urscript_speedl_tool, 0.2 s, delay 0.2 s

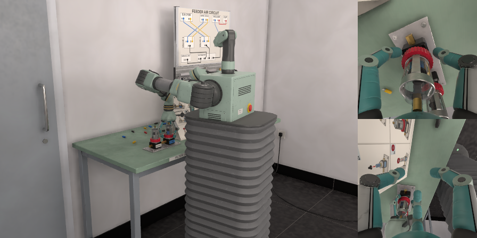R 107 459 2102, 0 100 0, 43 0 -90, 53, tips 0 -34 147, 30 17 147, -30 18 147. L -61 568 1971, 0 100 0, 81 0 -59, 64, tips 0 40 146, 35 -20 146, -34 -20 146. Base. Camera 632, 0 23 97, 100 0 0

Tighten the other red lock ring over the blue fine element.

speedl(in_tool([0.000, 0.000, 0.000, 0.00, 0.00, 0.00]), a=5) # right
rq_move(160) # right
set_thumb([0.000, 0.000, 0.000]) # right
set_index([0.000, 0.000, 0.000]) # right
set_middle([0.000, 0.000, 0.000]) # right
speedl(in_tool([0.001, 0.004, 0.004, -0.01, -0.04, -2.28]), a=5) # left
rq_move(139) # left
set_thumb([0.000, 0.000, 0.000]) # left
set_index([0.000, 0.000, 0.000]) # left
set_middle([0.000, 0.000, 0.000]) # left
set_base([0.000, 0.000, 0.00])
